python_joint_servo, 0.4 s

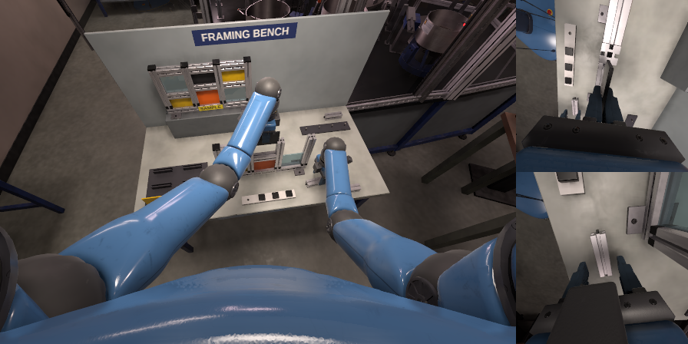R joints 8 22 64 0 -86 -113, 562 -286 62, 0 0 -100, 97 25 0, 54. L joints -25 46 59 0 -105 -57, 627 -34 261, 0 1 -100, 99 14 0, 8. Torso joints 845. Base. Camera 98 -1 909, 50 0 -86, -1 -100 0
right.servo_j([0.144, 0.389, 1.119, -0.002, -1.507, -1.966])
right.gripper.move(0.054)
left.servo_j([-0.432, 0.799, 1.034, -0.009, -1.840, -1.000])
left.gripper.move(0.008)
torso.move(0.845)
base.move(0.000, 0.000, 0.000)

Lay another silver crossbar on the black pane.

right.servo_j([0.143, 0.394, 1.095, -0.003, -1.487, -1.965])
left.servo_j([-0.431, 0.796, 1.020, -0.008, -1.823, -1.002])
left.gripper.move(0.000)
base.move(0.000, 0.000, -0.001)
